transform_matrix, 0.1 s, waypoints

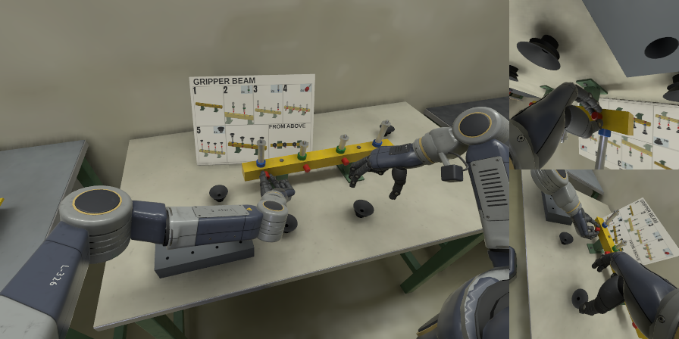R 432 -398 154, -1 0 -100, 67 74 0, 78, tips 15 0 125, 24 94 126, 6 94 125, -10 40 66, -21 39 60. L 585 -167 87, 100 1 0, 0 59 81, 12, tips 15 -30 124, 24 -56 125, 6 -57 125, -10 -43 56, -22 -42 51. Base. Head -13 45. Camera 111 -20 617, 69 -16 -71, -23 -97 0
right matrix: -0.742 0.671 -0.007 0.432 0.671 0.742 0.004 -0.398 0.008 -0.002 -1.000 0.154; gripper: 0.078; thumb: 0.015 0.000 0.125; index: 0.024 0.094 0.126; middle: 0.006 0.094 0.125; ring: -0.010 0.040 0.066; little: -0.021 0.039 0.060
left matrix: -0.005 -0.005 1.000 0.585 0.809 0.588 0.007 -0.167 -0.588 0.809 0.001 0.087; gripper: 0.012; thumb: 0.015 -0.030 0.124; index: 0.024 -0.056 0.125; middle: 0.006 -0.057 0.125; ring: -0.010 -0.043 0.056; little: -0.022 -0.042 0.051
base: 0.000 0.000 0.000
head: -0.227 0.784

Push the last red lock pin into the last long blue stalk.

right matrix: -0.828 0.561 0.000 0.446 0.561 0.828 0.003 -0.415 0.001 0.002 -1.000 0.111; gripper: 0.083; thumb: 0.015 -0.003 0.125; index: 0.024 0.095 0.126; middle: 0.006 0.096 0.125
left matrix: -0.009 -0.005 1.000 0.588 0.806 0.592 0.010 -0.166 -0.592 0.806 -0.001 0.086; gripper: 0.018; thumb: 0.015 -0.027 0.124; index: 0.024 -0.060 0.125; middle: 0.006 -0.061 0.125; ring: -0.010 -0.042 0.056; little: -0.021 -0.041 0.052
head: -0.209 0.782
